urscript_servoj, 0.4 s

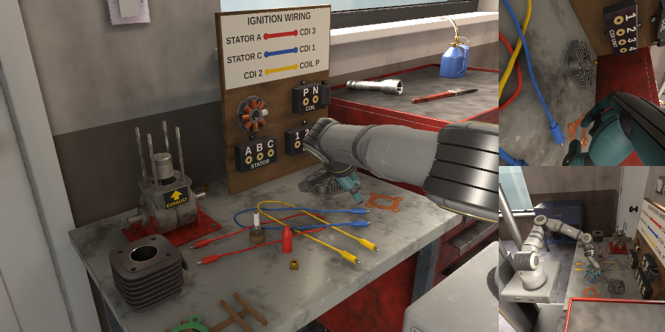R joints 88 -65 93 119 23 53 29, 401 13 38, -33 -38 -86, 75 -67 0, 12, tips 14 22 91, 14 57 92, 5 37 62. Torso joints 442. Base. Camera -74 629 440, 75 -53 -39, -59 -81 -5
servoj([1.5390, -1.1354, 1.6271, 2.0735, 0.4094, 0.9219, 0.5043])
rq_move(218)
set_thumb([0.014, 0.022, 0.091])
set_index([0.014, 0.057, 0.092])
set_middle([0.005, 0.037, 0.062])
set_torso([0.442])
set_base([0.000, 0.000, 0.0000])

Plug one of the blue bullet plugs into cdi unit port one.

servoj([1.5448, -1.1357, 1.6370, 2.0755, 0.4171, 0.9075, 0.5070])
rq_move(216)
